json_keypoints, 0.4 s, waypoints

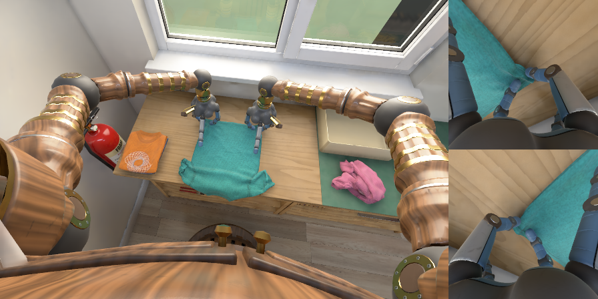R 698 -68 859, 0 0 -100, 0 100 0, 22, tips 0 -21 179, 146 0 158, 1 20 178, -146 0 158. L 695 195 859, 0 0 -100, 1 100 0, 21, tips 0 20 179, 146 0 158, 0 -21 178, -146 0 157. Base. Camera 101 11 1710, 46 7 -88, 15 -99 0
{"right": {"points": [697.7, -68.6, 978.6, 697.5, -89.3, 858.5, 697.6, -47.3, 858.6], "thumb": [0.0, -21.1, 178.9], "index": [146.0, 0.0, 157.5], "middle": [0.5, 20.4, 178.2], "ring": [-145.7, 0.1, 157.8]}, "left": {"points": [695.3, 194.6, 978.7, 695.2, 215.3, 858.7, 694.9, 173.8, 858.7], "thumb": [0.0, 20.2, 179.3], "index": [146.0, 0.0, 157.6], "middle": [0.1, -20.9, 178.3], "ring": [-146.2, 0.0, 157.4]}, "base": [0.0, 0.0, 0.000]}

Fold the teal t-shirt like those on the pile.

{"right": {"points": [697.7, -64.5, 975.7, 697.3, -79.1, 855.7, 697.4, -50.4, 855.7], "thumb": [0.0, -13.2, 179.0], "index": [146.1, 0.0, 157.9], "middle": [0.4, 14.2, 179.0], "ring": [-145.8, 0.1, 157.7]}, "left": {"points": [695.6, 189.8, 976.1, 695.4, 203.0, 856.2, 695.2, 177.4, 856.1], "thumb": [0.0, 10.6, 179.3], "index": [145.6, 0.0, 158.4], "middle": [0.0, -13.5, 179.3], "ring": [-146.3, 0.0, 157.3]}}
